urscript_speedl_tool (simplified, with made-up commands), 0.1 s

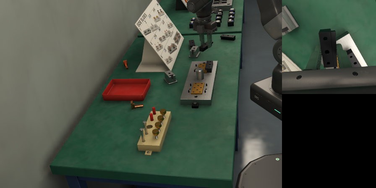R 218 719 1622, 1 100 1, 72 0 -69, 30. Base. Camera 830, -8 51 86, 99 15 0

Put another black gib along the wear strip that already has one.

speedl(in_tool([-0.257, -0.009, 0.014, -0.02, 0.01, -1.11]), a=5)
rq_move(255)
set_base([0.000, 0.000, 0.00])
